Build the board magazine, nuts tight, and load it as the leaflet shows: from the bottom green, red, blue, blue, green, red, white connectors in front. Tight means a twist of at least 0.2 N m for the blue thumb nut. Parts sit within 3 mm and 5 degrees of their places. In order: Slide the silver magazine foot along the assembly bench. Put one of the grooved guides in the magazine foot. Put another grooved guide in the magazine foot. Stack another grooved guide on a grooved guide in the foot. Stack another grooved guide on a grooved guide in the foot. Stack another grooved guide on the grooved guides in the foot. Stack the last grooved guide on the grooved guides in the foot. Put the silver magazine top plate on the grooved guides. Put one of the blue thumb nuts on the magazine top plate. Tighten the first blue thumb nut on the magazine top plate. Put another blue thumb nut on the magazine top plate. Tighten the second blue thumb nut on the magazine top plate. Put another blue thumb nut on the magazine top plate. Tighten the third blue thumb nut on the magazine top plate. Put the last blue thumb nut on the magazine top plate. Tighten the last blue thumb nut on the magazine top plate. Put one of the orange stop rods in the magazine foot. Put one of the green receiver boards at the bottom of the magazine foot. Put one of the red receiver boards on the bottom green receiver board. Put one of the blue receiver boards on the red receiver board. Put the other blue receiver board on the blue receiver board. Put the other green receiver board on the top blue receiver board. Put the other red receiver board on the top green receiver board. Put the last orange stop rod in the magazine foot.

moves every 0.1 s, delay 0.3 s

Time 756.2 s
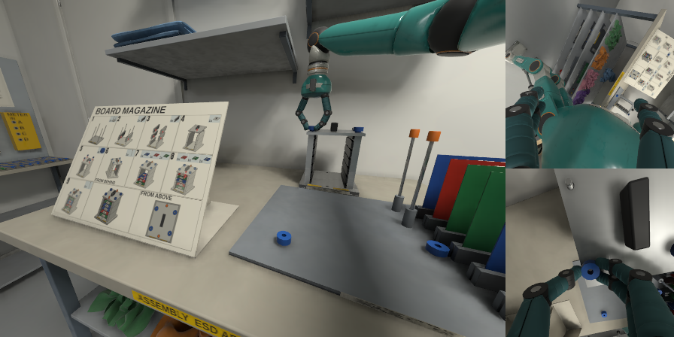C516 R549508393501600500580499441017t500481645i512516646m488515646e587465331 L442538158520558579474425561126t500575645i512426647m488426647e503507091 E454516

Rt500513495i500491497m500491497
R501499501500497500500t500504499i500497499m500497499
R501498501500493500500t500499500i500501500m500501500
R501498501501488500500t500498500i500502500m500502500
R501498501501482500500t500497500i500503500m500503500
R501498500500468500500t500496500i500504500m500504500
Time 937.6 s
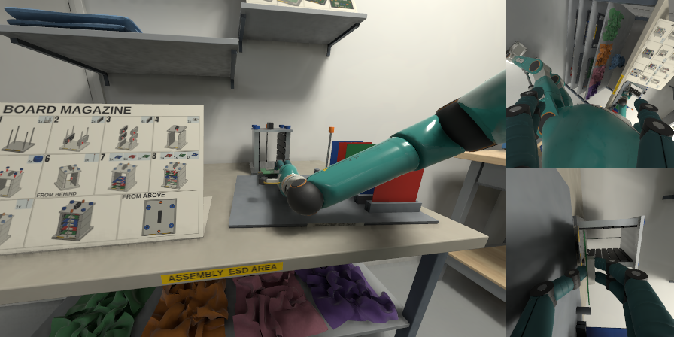C516 R523547386493510599499400510005t500489644i512512647m488512646e592504325 L442539157520558579474425561126t500575645i512426647m488426647e503507091 E454516

R500500506t500530481m500473485
R499501505
R499500505
R500500505
R500501505
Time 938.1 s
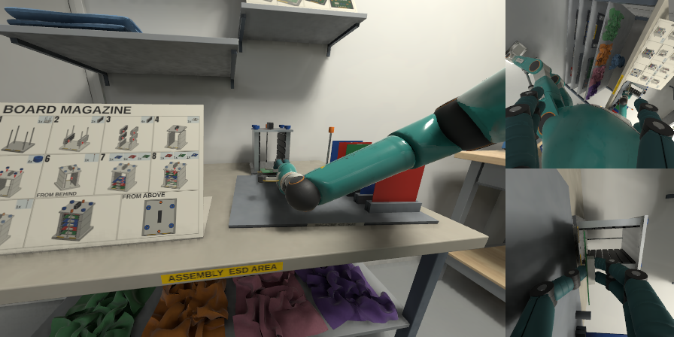C516 R523547389493511599499401511005t500489644i512512647m488512646e592504325 L442539157520558579474425561126t500575645i512426647m488426647e503507091 E454516

R500501505
R500501504
R500501503
hold
hold
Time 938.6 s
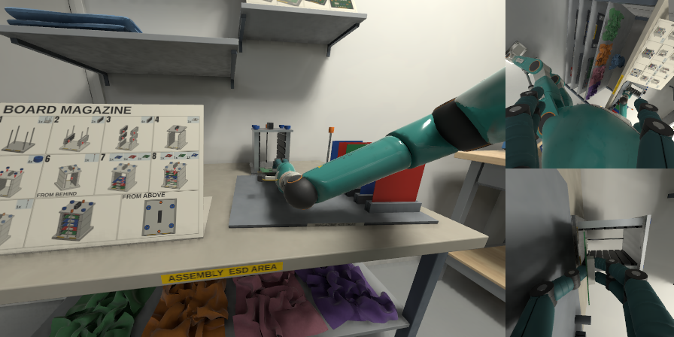C516 R523547392493511599499401511005t500489644i512512647m488512646e591504325 L442539157520558579474425561126t500575645i512426647m488426647e503507091 E454516

hold
R500501501498499500500t500525487i500476488m500477488
R500502502495499500500t500520490i500479490m500481490
R500503502494500499500t500518492i500482492m500483492
R500502502494500499500t500516493i500484493m500485493
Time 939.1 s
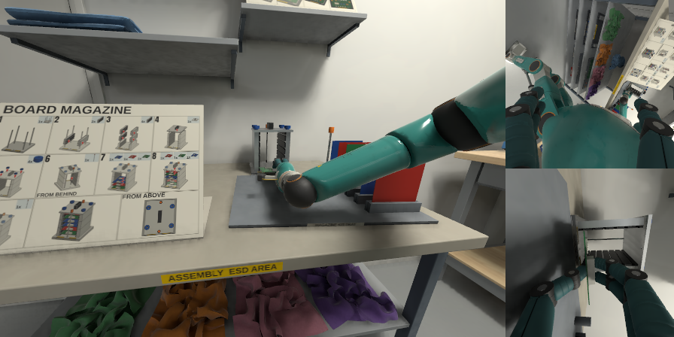C516 R523547392492512599499401512005t500489645i512512647m488512646e592503325 L442539157520558579474425561126t500575645i512426647m488426647e503507091 E454516

R500502502493500500500t500515494i500485494m500487494
R500502502493500500500t500515494i500486494
R500502502494500499500t500514494i500488495m500489495
R500502504494500499500m500490496e498491503
R500503507493500500500i500489495m500491496
